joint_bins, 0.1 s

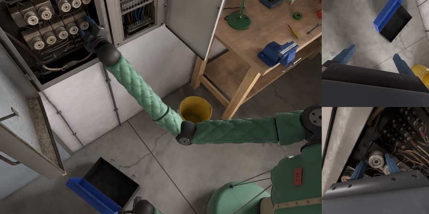R joints 63 -3 20 75 -56 -46 154, 1087 -519 1311, 70 -71 0, 48 47 -74, 56. L joints 21 12 -23 102 13 -102 25, 777 135 722, 26 0 -96, 0 -100 0, 110. Torso joints 677. Camera 672 235 2042, 4 -49 -87, -99 -14 4

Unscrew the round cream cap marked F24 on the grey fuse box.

128 128 128 127 127 128 129 111 128 128 128 128 128 128 128 255 128
